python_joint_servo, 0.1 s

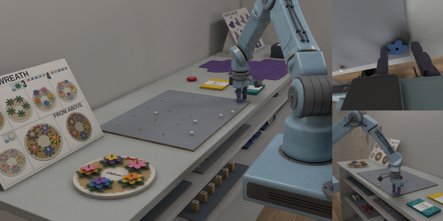R joints 56 48 12 96 -25 44 -42, 426 -407 23, 0 1 -100, -11 -99 -1, 43. Torso joints 493. Base. Camera -142 1138 563, 48 -81 -34, -86 -51 -3
arm.servo_j([0.974, 0.834, 0.201, 1.677, -0.437, 0.766, -0.740])
arm.gripper.move(0.043)
torso.move(0.493)
base.move(0.000, 0.000, 0.000)

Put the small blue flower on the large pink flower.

arm.servo_j([0.973, 0.835, 0.201, 1.675, -0.437, 0.767, -0.740])
arm.gripper.move(0.003)
